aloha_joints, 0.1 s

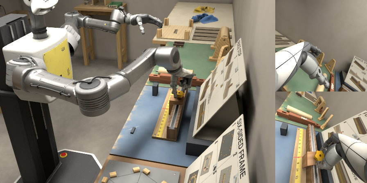R joints 85 41 -67 96 83 -60 17, 689 17 121, -1 -1 -100, 54 84 -2, 23, tips 14 22 134, 17 75 135, 7 48 68, -11 46 61. L joints -56 74 52 139 29 -22 126, 461 479 264, 72 -59 -38, -69 -70 -22, 104, tips 9 10 133, 25 -112 135, 6 -113 135, -11 -113 131. Torso joints 580. Base. Camera 808 -1088 750, -24 84 -49, 97 26 -2
[-0.986, 1.295, 0.915, 2.426, 0.509, -0.384, 2.205, 1.00, 0.009, 0.010, 0.133, 0.025, -0.112, 0.135, 0.006, -0.113, 0.135, -0.011, -0.113, 0.131, 1.485, 0.724, -1.171, 1.684, 1.454, -1.048, 0.296, 0.22, 0.014, 0.022, 0.134, 0.017, 0.075, 0.135, 0.007, 0.048, 0.068, -0.011, 0.046, 0.061, 0.580, 0.000, 0.000, 0.000]

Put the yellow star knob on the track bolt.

[-0.991, 1.298, 0.925, 2.425, 0.516, -0.385, 2.206, 1.00, 0.009, 0.010, 0.133, 0.025, -0.112, 0.135, 0.006, -0.113, 0.135, -0.011, -0.113, 0.131, 1.513, 0.720, -1.254, 1.796, 1.137, -1.161, 0.945, 0.08, 0.014, 0.034, 0.132, 0.018, 0.064, 0.133, 0.007, 0.048, 0.068, -0.011, 0.046, 0.061, 0.577, 0.000, 0.000, 0.000]
